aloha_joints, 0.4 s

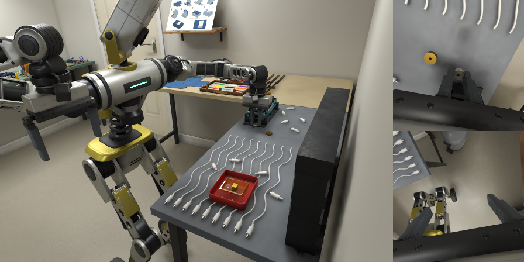R joints 3 113 25 119 -56 101 -143, 296 -338 258, 0 0 -100, 0 -100 0, 110. L joints 41 75 -38 111 -99 97 129, 379 378 41, 0 0 -100, -99 -15 0, 20. Torso joints 340. Base. Camera 825 -531 510, -59 68 -45, 78 63 -7
[0.712, 1.301, -0.665, 1.936, -1.736, 1.700, 2.245, 0.18, 0.049, 1.979, 0.441, 2.069, -0.969, 1.765, -2.499, 1.00, 0.340, 0.000, 0.000, 0.000]

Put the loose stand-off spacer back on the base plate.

[0.790, 1.400, -0.585, 1.928, -1.608, 1.809, 2.182, 0.14, 0.049, 1.979, 0.441, 2.069, -0.968, 1.765, -2.499, 1.00, 0.340, 0.000, 0.000, 0.000]
